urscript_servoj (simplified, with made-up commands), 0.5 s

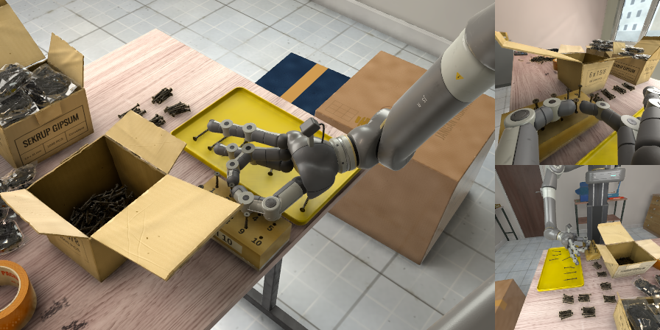R joints 50 97 18 68 26 88 -94, 586 -73 813, 36 91 -17, 93 -37 2, 5, tips 0 -15 158, 30 116 164, 0 13 160, -30 118 163. Torso joints 910. Camera 107 292 1487, 54 -44 -72, -61 -79 4
servoj([0.8810, 1.6867, 0.3137, 1.1914, 0.4518, 1.5298, -1.6370])
rq_move(246)
set_thumb([0.000, -0.015, 0.158])
set_index([0.030, 0.116, 0.164])
set_middle([0.000, 0.013, 0.160])
set_ring([-0.030, 0.118, 0.163])
set_torso([0.910])

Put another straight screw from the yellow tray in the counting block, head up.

servoj([0.9030, 1.5891, 0.3024, 1.2892, 0.4793, 1.4284, -1.6710])
rq_move(245)
set_index([0.030, 0.124, 0.157])
set_ring([-0.030, 0.125, 0.157])
